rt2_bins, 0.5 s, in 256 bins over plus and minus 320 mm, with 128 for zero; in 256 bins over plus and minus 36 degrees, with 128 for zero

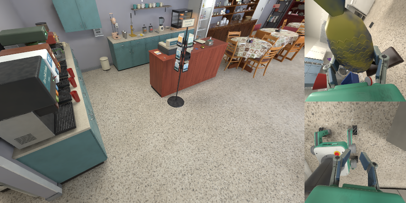R 221 -197 621, 0 0 -100, -26 -96 0, 28. L 470 168 984, 97 0 -22, -18 -62 -76, 83. Base. Camera -2592 847 2044, -43 -59 -68, -80 60 -1

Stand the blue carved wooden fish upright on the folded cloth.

0 128 128 128 128 128 128 193 128 128 128 128 128 128 95 192 130 131
